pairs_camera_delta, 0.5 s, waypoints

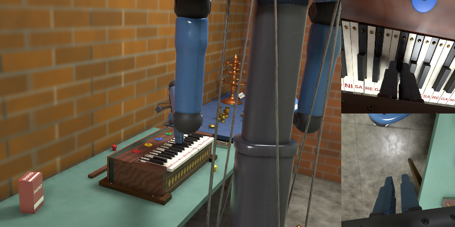R 411 72 1634, -4 96 27, -98 -10 20, 15. L 37 112 1589, 3 97 23, 47 -22 85, 10. Base. Camera 677, 4 -96 -27

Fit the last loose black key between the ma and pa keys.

R: position x=+0 y=+0 z=+0 | L: position x=+0 y=+0 z=+0 rotation rx=+0.1 ry=+0.0 rz=+0.0 grip=+15 | base forward=+0 left=+0 turn_left=+0.0
